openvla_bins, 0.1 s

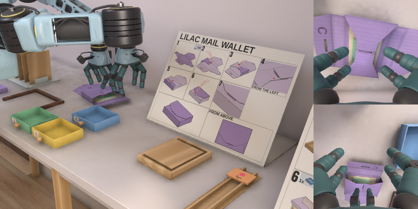R -95 -61 1289, 0 92 38, -70 27 -66, 72, tips 19 -45 131, 19 44 131, -19 44 131, -19 -44 131. L -202 -70 1413, 0 93 38, -70 -27 66, 51, tips 19 34 117, 19 -33 117, -19 -34 117, -19 34 117. Base. Camera 521, 0 -92 -38

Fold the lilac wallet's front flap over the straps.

127 129 128 128 129 129 164 128 128 128 128 128 128 128 128 128 128 128 128 127 128 129 128 135 131 118 128 128 128 128 128 128 128 128 128 128 128 128 128 128 128
